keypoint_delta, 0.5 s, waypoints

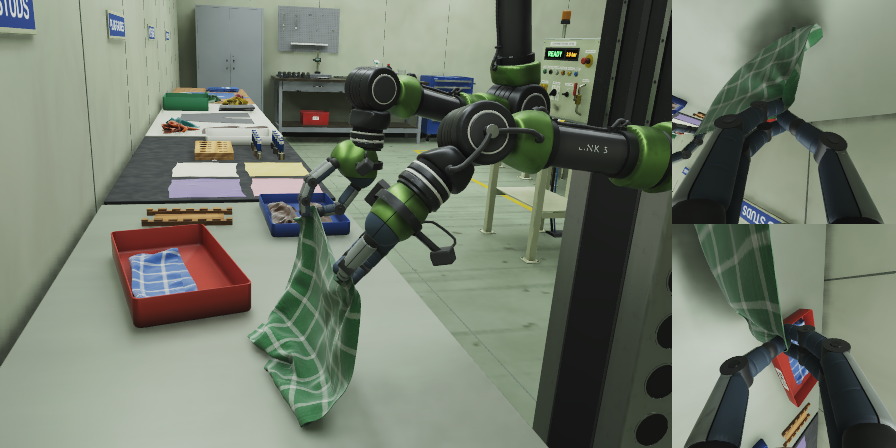R -35 272 988, -67 71 -21, -70 -70 -15, 0, tips 0 -3 145, 12 6 147, -12 5 147. L 24 276 711, -48 79 37, -49 11 -87, 0, tips 0 1 145, 12 -8 147, -12 -2 146. Base. Camera 1316, 1 29 96, 100 -4 0

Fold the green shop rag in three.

R543541509526518505523522505t500523485i500481490m500482490 L548541518513514483516514491t500480488i500519491m500514492 B500500500
